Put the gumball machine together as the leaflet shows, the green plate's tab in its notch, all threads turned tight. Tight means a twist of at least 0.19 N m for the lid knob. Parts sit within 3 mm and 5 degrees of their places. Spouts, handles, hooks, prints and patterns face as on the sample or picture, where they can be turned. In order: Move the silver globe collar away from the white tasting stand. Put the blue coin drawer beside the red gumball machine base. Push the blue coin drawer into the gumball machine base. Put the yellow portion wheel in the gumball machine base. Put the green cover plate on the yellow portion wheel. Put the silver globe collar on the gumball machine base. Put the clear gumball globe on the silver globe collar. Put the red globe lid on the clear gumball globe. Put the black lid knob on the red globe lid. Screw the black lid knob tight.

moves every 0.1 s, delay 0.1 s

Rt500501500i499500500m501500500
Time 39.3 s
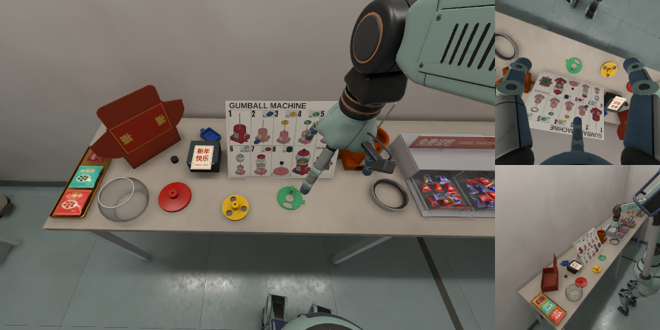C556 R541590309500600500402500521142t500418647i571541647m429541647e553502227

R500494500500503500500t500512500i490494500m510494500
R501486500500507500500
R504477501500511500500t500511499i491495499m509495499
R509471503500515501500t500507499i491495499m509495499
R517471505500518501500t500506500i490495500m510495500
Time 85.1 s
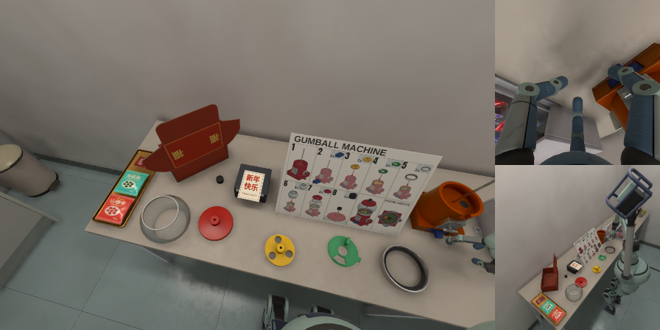C556 R671667282507599513499487599057t500474647i549528647m478513646e615540257

R476462505502510501500i490494500
R468464508502511501500i490494500
R463468511502512501500i490494500
R461471513503513501500i489494500
R458472514503513501500i489494500
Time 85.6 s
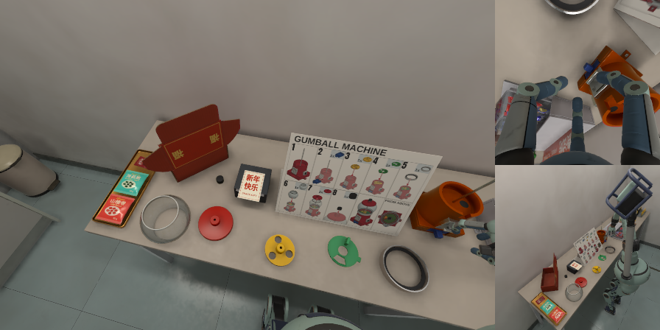C556 R655648286509598516519483597046t500474647i535520647m477513646e598523253

R458474514503512500500i489494500
R458475515503512500500t500505498i495497498m506496498
R459476515502512501500t500499500i496497500m500500501
R462479514502511501500t500499500i498499500m499500500
R470484511502509500500
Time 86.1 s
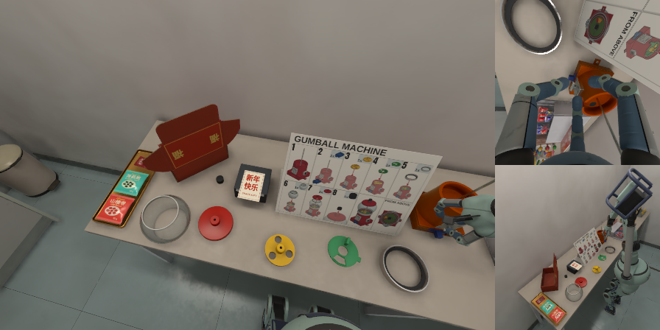C556 R633634294514597518541478589034t500476646i524514646m479512646e577511249

R480489507502506500500m499501500
R491495503
hold
R501500500
hold
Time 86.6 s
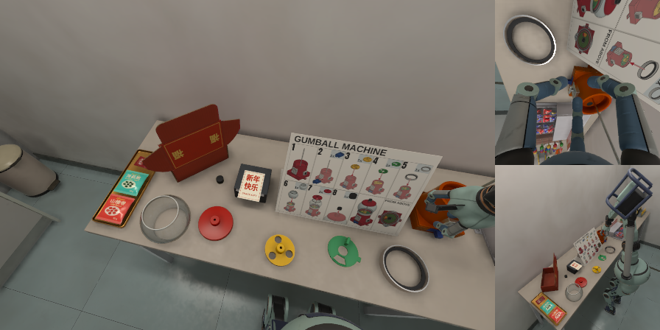C556 R625630296515597519547476585036t500474646i523513647m478513646e569508245

B499499503
B495497514
B489494530
B483491546
B479489558
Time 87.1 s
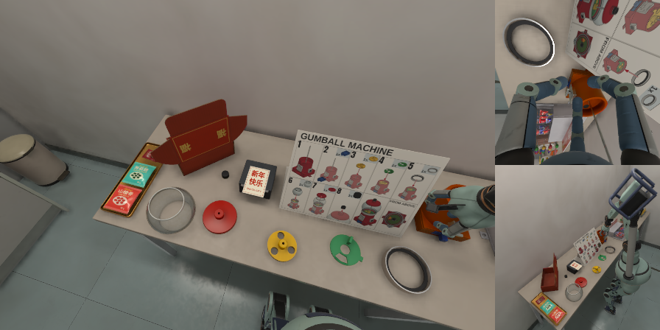C556 R625630296515597519547476585036t500474646i522513647m478513646e569508246

B477487565
B477486567
B477487566
B480489558
B483491548
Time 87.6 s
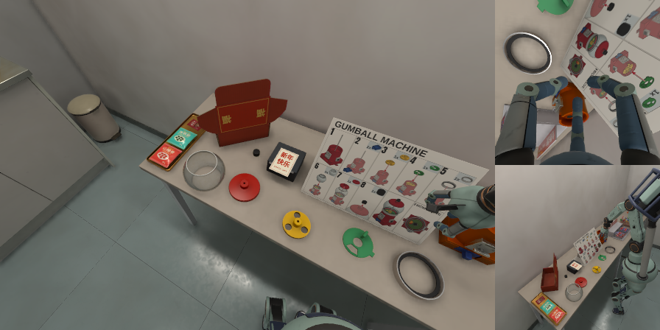C556 R625630296515597519547476585036t500474646i522513647m478513646e569508247

B489494532
B495497516
hold
hold
hold
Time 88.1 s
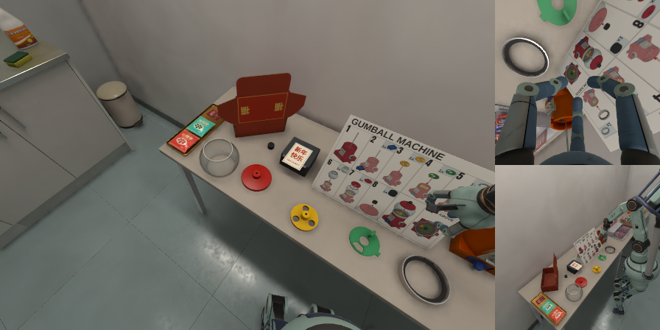C556 R625630296515597519547476585036t500474646i522513647m478513646e569508245

hold
R488501502501503500500
R473503506501507500500
R459504510502510499500
R451505512502512499500
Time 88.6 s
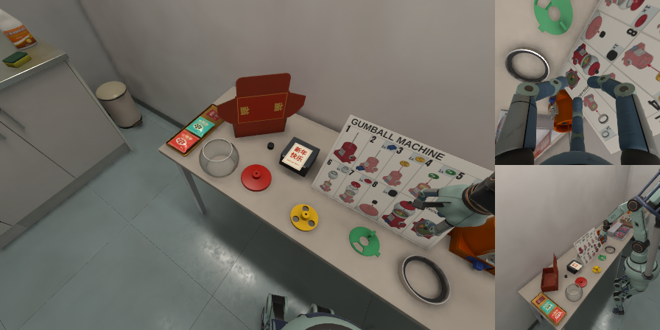C556 R618631298517597519553475581036t500474646i522513647m478513646e566507245

R446506512503513499500
R446506512503513500500
R446507512503514500500
R446508512503514499500
R447509512503514499500
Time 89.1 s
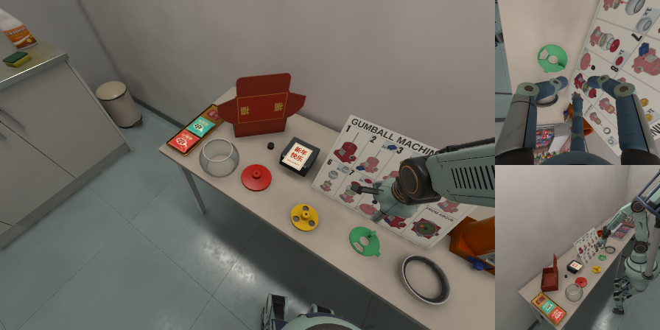C556 R589634304524595518570470565036t500474646i522513647m478513646e557505243

R446511512502515500500
R446514512502515500500
R447516511503514499500
R452520509503514499500
R459525507502513499500
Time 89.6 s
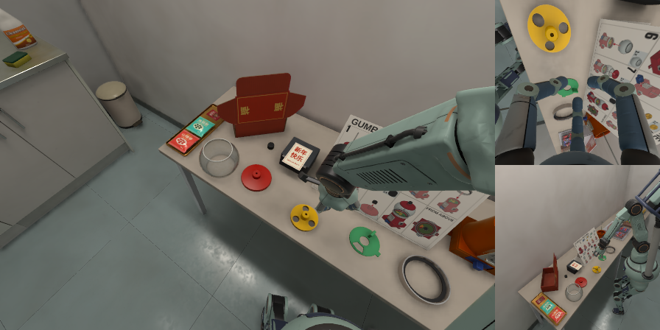C556 R560641310532594515583465543036t500474646i522513647m478513646e550509253

R466533505502513499500
R473539503502513499500
R484535502501511499500
R493526501501508499500
R499513500
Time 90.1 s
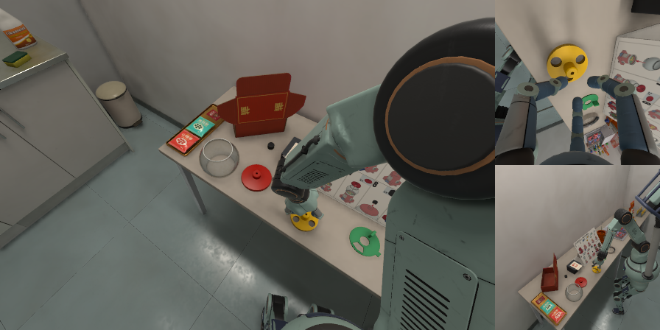C556 R547659312538592509589461523036t500474646i522513647m478513646e539521273

R500504499
hold
hold
Rt500509500i505503500m495503500
Rt500509501
Rt500510500
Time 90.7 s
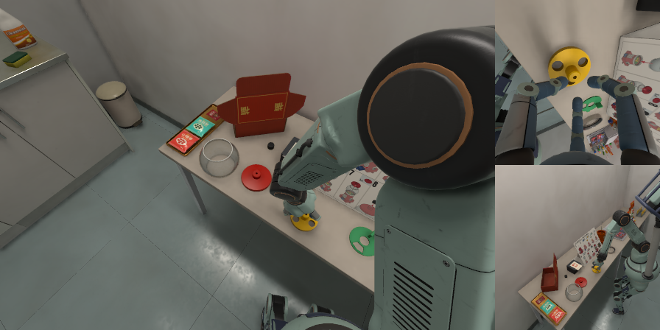C556 R546661312538592509590461521036t500476647i523514647m477513646e537523276

Rt500506500
hold
hold
hold
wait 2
R500508499
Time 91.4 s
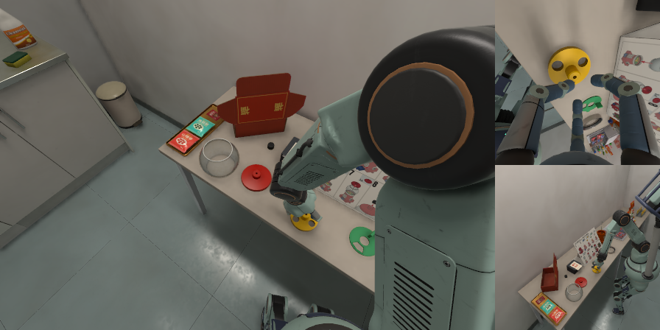C556 R546661312538592509590461521036t500486647i527516647m473516646e537523276

R499516498
R499520499
R500521500
R500518500
R500515500
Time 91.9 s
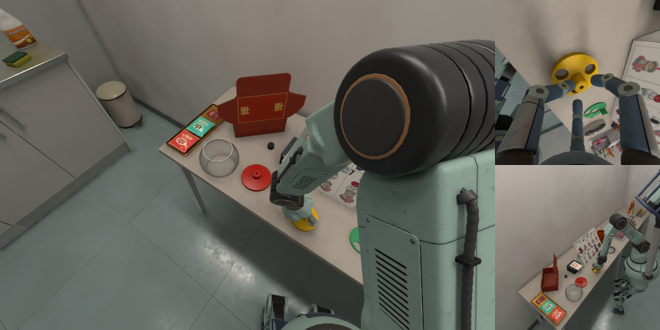C556 R546670311538592509589461521036t500486647i527516647m473516646e535529282

R500508500500500501500
hold
R500500500
hold
hold
hold
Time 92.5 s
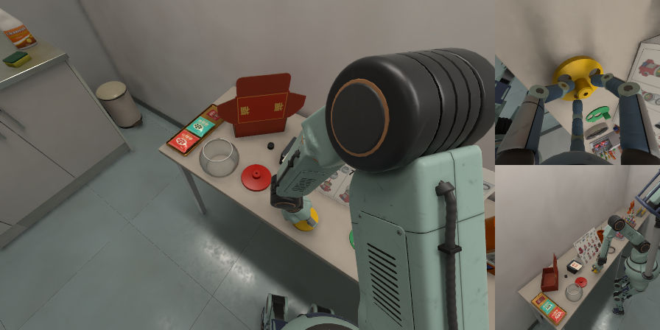C556 R546673311538592509590461521036t500486647i527516647m473516646e534532285

hold
R500499501
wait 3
Ri493496502m507496502
hold
Ri493496502m507496502
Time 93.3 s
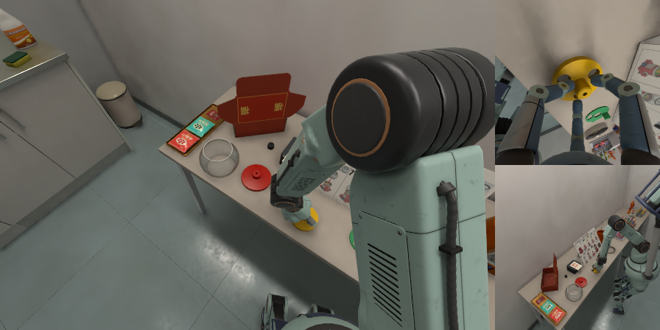C556 R546673312538592509590461521035t500486647i527516647m473515647e534531285

Ri493496501m507496501
Ri492495500m508495500
Ri491495499m508495500
Ri490494499m509495500
Ri488495497m511496498
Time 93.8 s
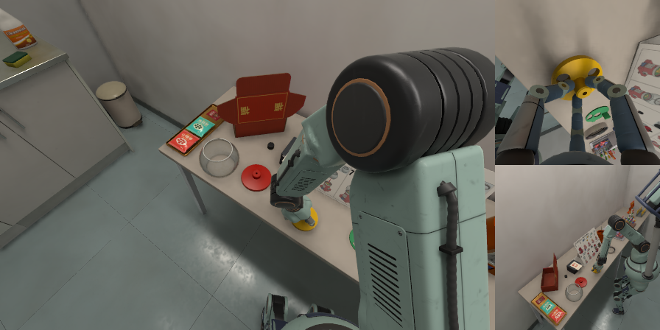C556 R546672312538592509590461521023t500486647i519510650m480510650e534531285

Ri489496497m512497497
hold
Ri489498497
Rm512497496
R501500500
R501489500500499500500
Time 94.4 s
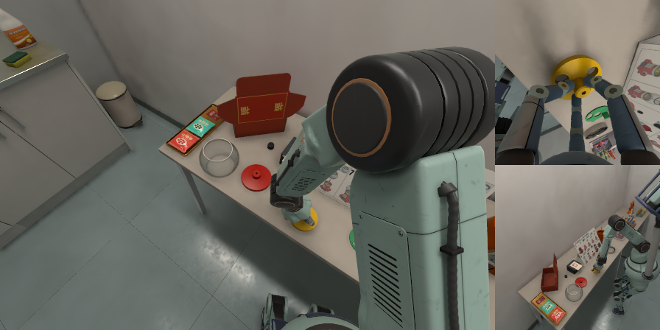C556 R546672312538592509590461521021t500486647i519508651m481509652e534531285

R501476500500497500500
R504467499500493500500
R508462499500490500500
R517457501500488500500
R525454502500487499500
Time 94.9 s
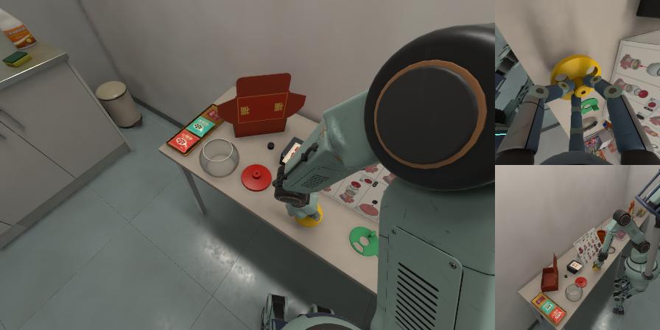C556 R548659312536592513587461530021t500486647i519508651m481508651e539521274

R530455502499487499500
R533456501499487499500
R537460498500486499500
R540464495500485499500
R544466493499485499500
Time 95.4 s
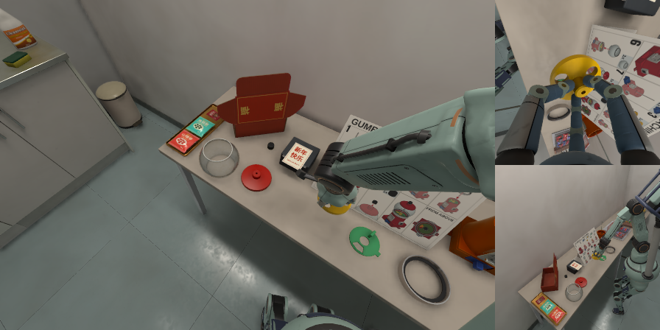C556 R564635313532592522577461551021t500486647i519508651m481508651e551507249

R545468493499485499500
R545471493500485499500
R545472492500485499500
R544474491499486499500
R544476490499486499500
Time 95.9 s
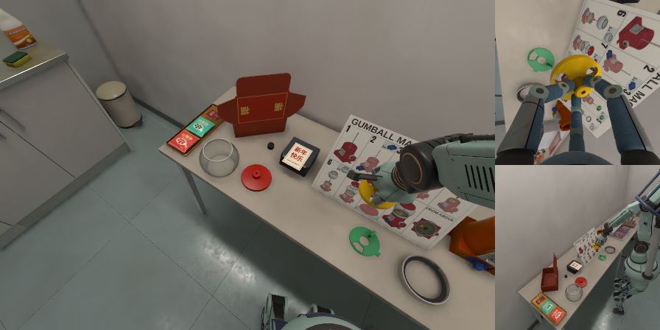C556 R588618309525592530560461569021t500486647i519508651m481508651e552502229

R545476491500485499500
R547476490500485499500
R549475489499485499500
R549476489499485499500
R549477489500485499500
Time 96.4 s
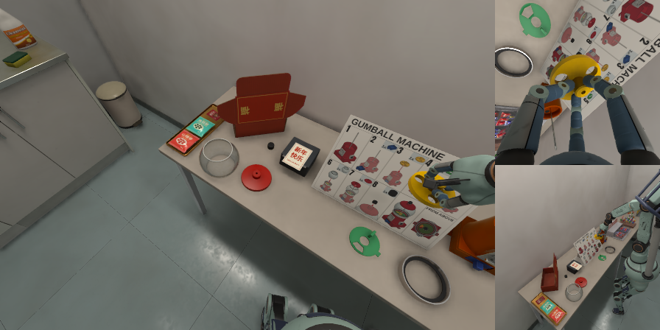C556 R613605304516592536540461583021t500486647i519508651m481508651e551502228

R548478489500485499500
R549477489499485499500
R549478489499485499500
R549479489500485499500
R549480489500485500500
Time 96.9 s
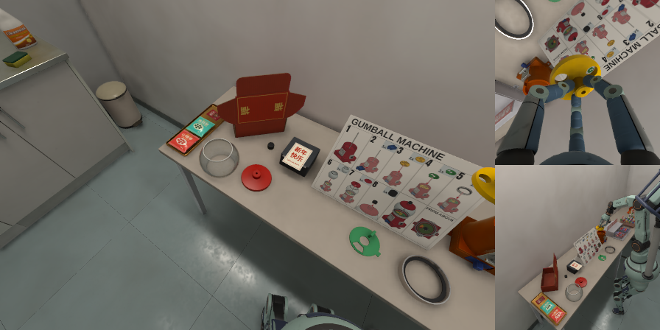C556 R640592298506592539514461591021t500486647i519508651m481508651e564504236

R550481489500485500500
R551482489500485499500
R552483489500485499500
R551486489500486499500
R546494490500487499500
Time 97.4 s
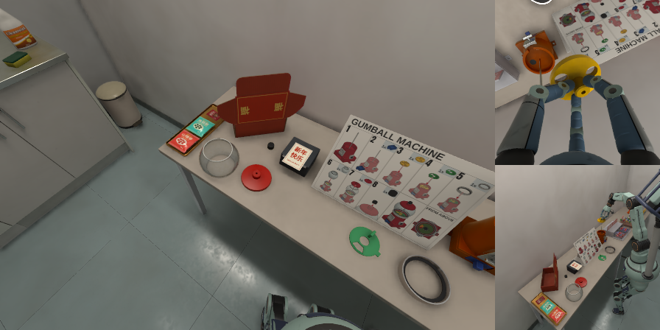C556 R667581292494592539488461591021t500486647i519508651m481508651e589513241

R540503491500489500500
R533516493500489500500
R529528494501489499500
R519529497501491499500
R509524499500493500500
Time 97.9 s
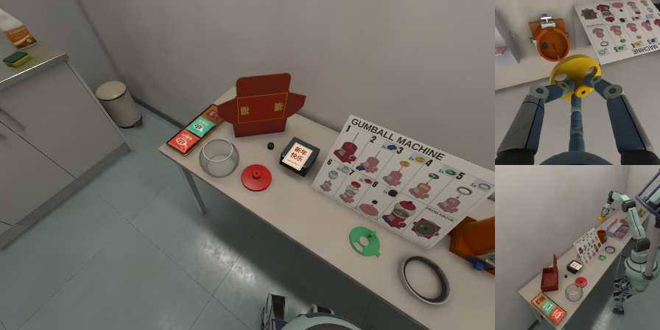C556 R688586287486592536467461586021t500486647i519508651m481508651e613530242

R502516500500495500500
R500507500
R500502500500500499500
hold
hold
